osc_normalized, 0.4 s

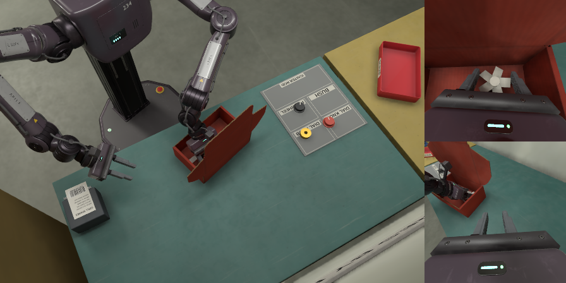R 503 -313 964, 67 47 -57, 57 -82 0, 32. L 622 -50 805, 65 -9 -76, -13 -99 0, 71. Base. Camera 989 -393 2078, -31 28 -91, 70 71 -2

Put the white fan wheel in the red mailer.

[0.000, 0.000, 0.000, 0.000, 0.000, 0.000, 0.43, -0.001, 0.005, -0.011, 0.000, 0.000, 0.000, -0.22, 0.000, 0.000, 0.000]
